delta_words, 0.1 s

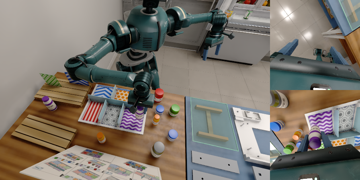R 43 578 330, 0 100 -1, -98 0 20, 41. L 511 526 713, 15 95 -26, -86 0 -52, 110. Base. Camera 710, 3 78 62, 100 -3 0

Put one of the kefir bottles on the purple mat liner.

R left 7 down 22 away 6 tipaway 0 close 12 L right 1 B500500500
